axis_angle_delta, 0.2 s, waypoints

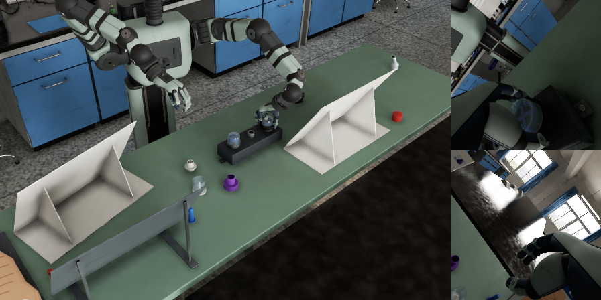R 555 -113 308, 31 12 -94, 88 35 33, 29, tips 12 18 104, 20 60 105, 5 60 105, -8 34 56. L 482 266 72, 1 -1 -100, 90 43 0, 51, tips 13 -8 105, 21 -71 105, 6 -72 105, -8 -36 47. Base. Camera 1681 -563 1097, -69 37 -62, 47 88 0

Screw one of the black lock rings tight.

right position: 0.0 0.1 0.0; rotation: 0.17 0.39 0.90 0.9; gripper: 2.9; thumb: 0.0 0.0 0.0; index: 0.0 0.0 0.0; middle: 0.0 0.0 0.0; ring: 0.0 0.0 0.1
left position: 0.1 0.1 0.1; rotation: 0.94 0.25 0.24 0.4; gripper: 3.6; thumb: 0.0 -2.3 -0.3; index: -0.1 1.4 -0.1; middle: 0.0 1.2 -0.2; ring: 0.0 0.1 0.1
base: 0.0 0.0 0.0
